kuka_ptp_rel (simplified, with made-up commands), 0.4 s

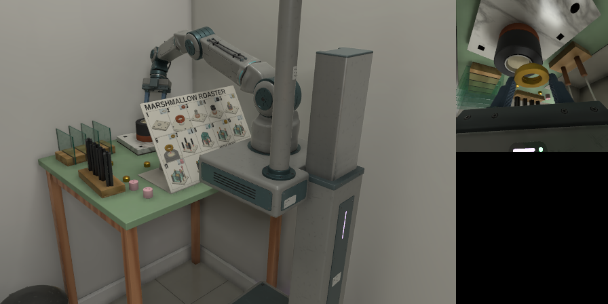R joints 2 67 -14 45 33 93 39, 691 -1 153, -29 41 -86, -82 -57 1, 56. Torso joints 592. Base. Camera -674 960 617, 65 -67 -37, -71 -70 2

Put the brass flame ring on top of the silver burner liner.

PTP_REL {A1 -2.21, A2 2.22, A3 -2.20, A4 -0.66, A5 3.78, A6 -2.36, A7 2.90}
GRIP(46.3)
